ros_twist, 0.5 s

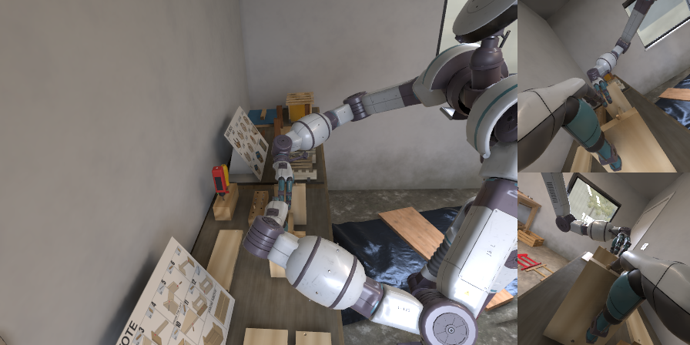R 615 -80 957, -1 48 -88, 0 88 48, 119, tips 22 -14 152, 30 128 154, 6 130 155. L 622 140 1015, 0 -47 -88, 1 88 -47, 119, tips 21 14 152, 30 -130 154, 6 -131 155. Base. Camera 531 980 1704, 15 -86 -49, -99 -12 -9

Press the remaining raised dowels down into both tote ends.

right_twist: {linear: {x: 0.000, y: 0.000, z: -0.006}, angular: {x: 0.00, y: 0.00, z: 0.00}}
right_gripper: {position: 0.119}
right_thumb: {thumb_x: 0.000, thumb_y: 0.000, thumb_z: 0.000}
right_index: {index_x: 0.000, index_y: 0.000, index_z: 0.000}
right_middle: {middle_x: 0.000, middle_y: 0.000, middle_z: 0.000}
left_twist: {linear: {x: 0.000, y: 0.000, z: 0.000}, angular: {x: 0.00, y: 0.00, z: 0.00}}
left_gripper: {position: 0.119}
left_thumb: {thumb_x: 0.000, thumb_y: 0.000, thumb_z: 0.000}
left_index: {index_x: 0.000, index_y: 0.000, index_z: 0.000}
left_middle: {middle_x: 0.000, middle_y: 0.000, middle_z: 0.000}
cmd_vel: {linear: {x: 0.000, y: 0.000}, angular: {z: 0.000}}
